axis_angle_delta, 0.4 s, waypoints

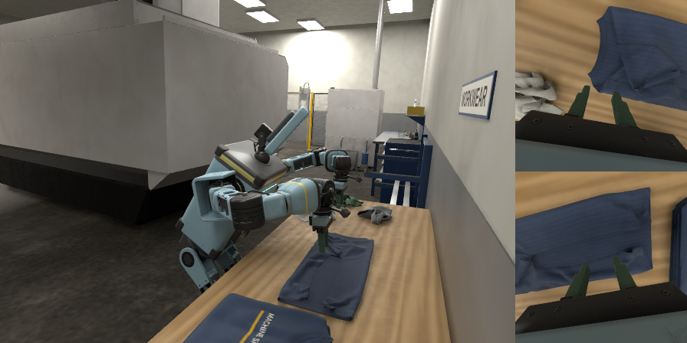R 472 -223 958, 10 0 -100, 1 -100 0, 43. L 435 267 968, 1 1 -100, 0 -100 -1, 41. Base. Camera 696 -1311 1449, -40 89 -20, 91 41 2

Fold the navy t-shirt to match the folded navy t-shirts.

right position: 0.0 0.0 0.0; rotation: -0.50 0.87 -0.01 0.5
left position: 0.0 0.0 0.0
base: -0.4 6.4 0.0
